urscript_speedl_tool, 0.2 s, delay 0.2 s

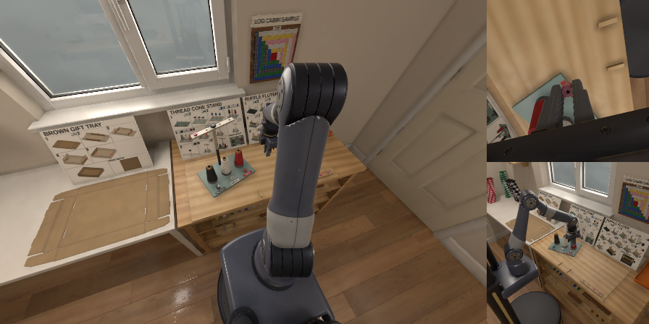R 115 581 527, 1 100 1, 30 1 -96, 14. Base. Camera 1533, 0 78 63, 100 0 0

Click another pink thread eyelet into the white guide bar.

speedl(in_tool([-0.190, -0.101, -0.139, 0.00, -0.01, -0.16]), a=5)
rq_move(238)
set_base([0.000, 0.000, 0.00])
